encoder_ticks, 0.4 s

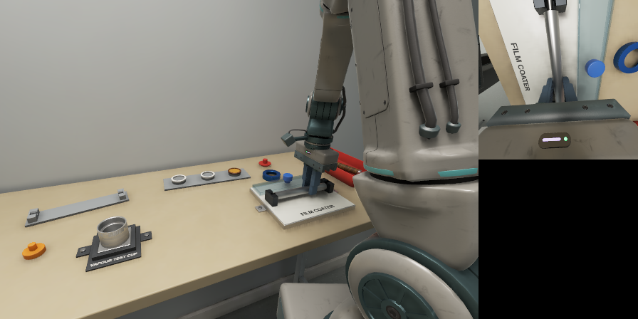R joints 58 18 -39 126 18 42 -132, 51 -380 33, 2 1 -100, 39 -92 0, 19. Torso joints 492. Base. Camera 251 164 339, -1 -92 -38, -100 0 2
2704,2247,1606,3484,2250,2525,548,19,492,0,0,2048

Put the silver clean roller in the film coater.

2703,2255,1609,3489,2252,2509,548,0,492,0,0,2048
